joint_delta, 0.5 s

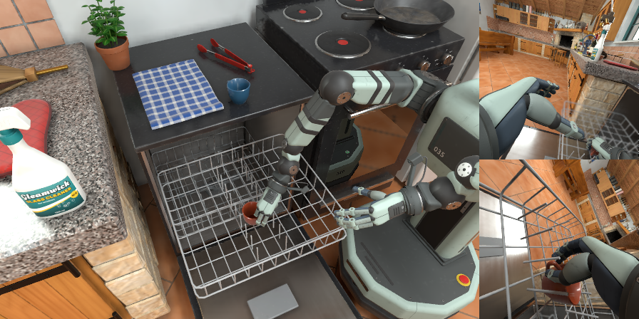R joints 111 6 -7 91 -28 21 -46, 589 -190 556, 22 -6 -97, 79 60 14, 21, tips 13 23 105, 20 56 105, 5 56 105, -9 34 56. L joints 138 26 59 138 52 50 67, 483 21 868, 47 -77 -43, -87 -48 -10, 81, tips 13 10 103, 18 -89 104, 3 -89 105, -11 -90 102. Torso joints 470. Camera 867 339 1500, -24 -63 -74, -92 39 -3

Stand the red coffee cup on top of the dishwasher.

R498500500498500501499489t500506500i500496500m500496500r500500500
